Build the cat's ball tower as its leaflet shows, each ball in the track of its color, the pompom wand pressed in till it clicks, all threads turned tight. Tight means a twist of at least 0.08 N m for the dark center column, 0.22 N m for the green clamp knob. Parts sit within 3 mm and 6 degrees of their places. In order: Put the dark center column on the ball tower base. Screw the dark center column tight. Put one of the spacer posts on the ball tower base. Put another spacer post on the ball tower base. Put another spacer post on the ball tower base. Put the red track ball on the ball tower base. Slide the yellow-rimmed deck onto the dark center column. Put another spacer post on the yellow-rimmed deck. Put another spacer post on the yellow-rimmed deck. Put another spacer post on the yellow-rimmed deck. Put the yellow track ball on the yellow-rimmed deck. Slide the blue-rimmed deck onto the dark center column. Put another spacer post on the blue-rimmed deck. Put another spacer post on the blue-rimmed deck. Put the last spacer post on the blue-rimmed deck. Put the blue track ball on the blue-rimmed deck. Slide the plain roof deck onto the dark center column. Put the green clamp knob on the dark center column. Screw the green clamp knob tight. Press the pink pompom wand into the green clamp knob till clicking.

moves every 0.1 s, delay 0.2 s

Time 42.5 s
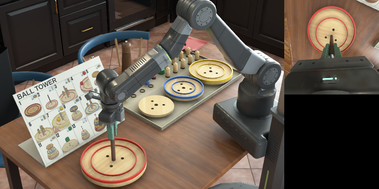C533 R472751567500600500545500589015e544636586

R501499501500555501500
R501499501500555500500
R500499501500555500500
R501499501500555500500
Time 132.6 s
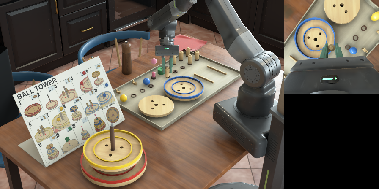C533 R526763701502589455400501498021e556638677

R477493450500496500500
R476493450500496500500
R476493450500497500500
R476493450499497501500
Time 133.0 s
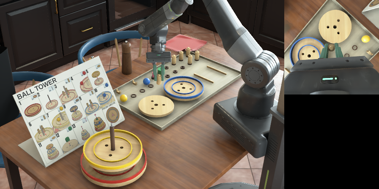C533 R516760679504589455400501493021e551633663

R477493450499497501500
R477493450500496500500
R477492450500496500500
R477493450500497501500
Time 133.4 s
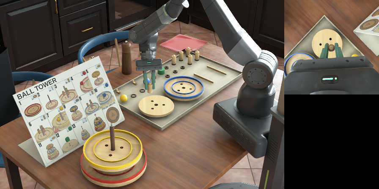C533 R506758657506589455401500488021e547630650

R477493450499497501500
R477493450499496500500
R477493450500496500500
R477493450500497500500
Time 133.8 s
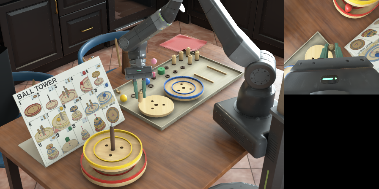C533 R496755635508589456402500482021e544629636

R477493450499497501500
R476493450499496501500
R476493450499496500500
R477493450500497500500
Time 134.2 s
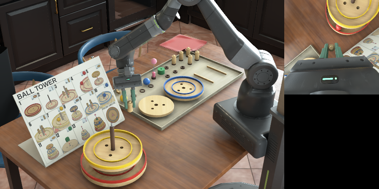C533 R486752614511589456403501477021e541631624

R477493451500497501500
R477493450499497501500
R477495451499497500500
R480504458500496500500
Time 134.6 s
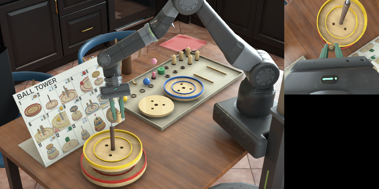C533 R476750592513589457404500471021e537634612

R485515467500496500500
R492521481
R497521494499499501500
R500513501
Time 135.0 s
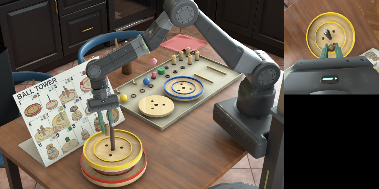C533 R467752573516589458406501466021e532642602

hold
hold
R501499500
hold
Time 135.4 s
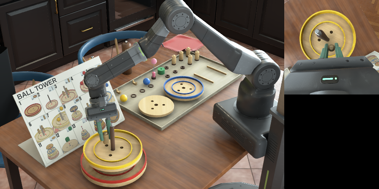C533 R466758572516589457406500465021e529646601

hold
R502499501
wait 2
R501499501
hold
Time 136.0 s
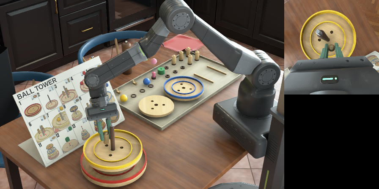C533 R466758572516589457406500465021e530646601

hold
R501503500
R501507499
R501509499
R501508500
hold
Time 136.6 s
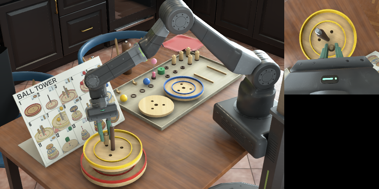C533 R466759572516589457406500465021e529646601

hold
hold
R501500500500500500510
hold
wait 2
